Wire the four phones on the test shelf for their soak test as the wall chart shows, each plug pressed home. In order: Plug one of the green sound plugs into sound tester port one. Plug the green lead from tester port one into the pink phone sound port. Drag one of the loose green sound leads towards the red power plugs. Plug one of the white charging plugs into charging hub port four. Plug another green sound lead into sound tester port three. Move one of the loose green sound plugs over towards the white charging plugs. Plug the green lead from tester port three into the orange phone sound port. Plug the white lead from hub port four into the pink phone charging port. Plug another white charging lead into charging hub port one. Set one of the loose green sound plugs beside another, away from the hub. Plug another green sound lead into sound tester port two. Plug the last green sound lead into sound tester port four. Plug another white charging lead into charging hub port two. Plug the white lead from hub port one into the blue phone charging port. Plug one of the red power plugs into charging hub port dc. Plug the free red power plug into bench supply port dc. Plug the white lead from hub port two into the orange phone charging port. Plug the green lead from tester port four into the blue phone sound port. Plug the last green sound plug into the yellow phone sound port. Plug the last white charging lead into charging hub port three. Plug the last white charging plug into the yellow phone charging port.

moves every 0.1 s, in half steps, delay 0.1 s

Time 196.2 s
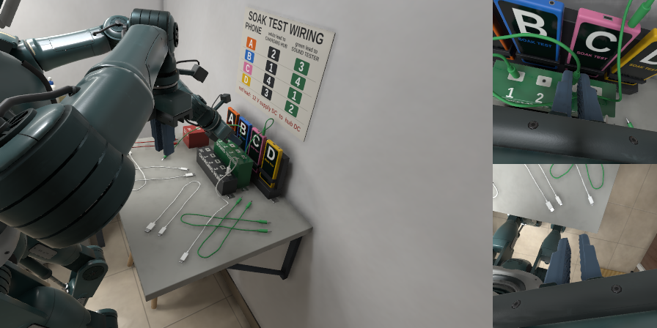C534 R473578369504600507584501446013e473536291 L513618458566564540551501414009e418548468

L500510500
L500510500502500500500
L500510500
L500510500
L498508500
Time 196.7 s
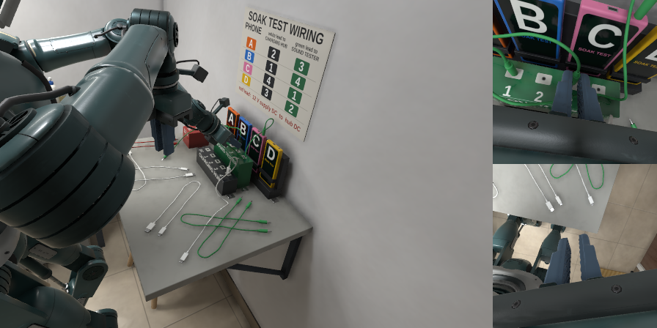C534 R473578369504600507584501446013e473536291 L513621458566563541552501414009e418550468

L498508500
hold
hold
L498520500
L496532498
L494534497
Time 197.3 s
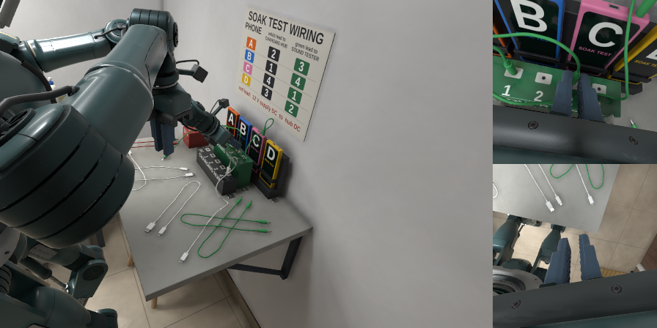C534 R473578369504600507584501446013e473536291 L512622458567562541551501414009e419551468

L494538497
L496532498
L498530500
L500518500
L500508500
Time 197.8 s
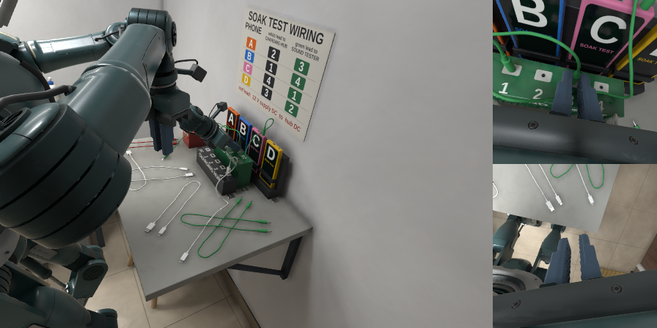C534 R473578369504600507584500446013e473536291 L512623457568560542552501414009e419552468

L500502500
L500498500
hold
hold
hold
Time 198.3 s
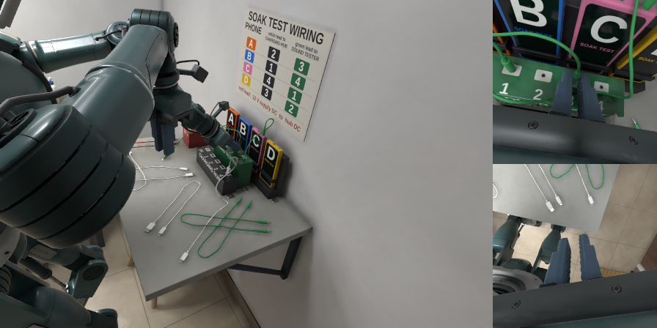C534 R473578369504600507584501446013e473537291 L512623458566563541551501414009e419551468

R508510503498504502527 L500498500500500500510
R517520508494514503500 L498498500500500500509
R527528511491540507500 L491492495
R533536514491564511500e511490529 L477482487
R538546516490580513500e513492532 L454462479498500502500
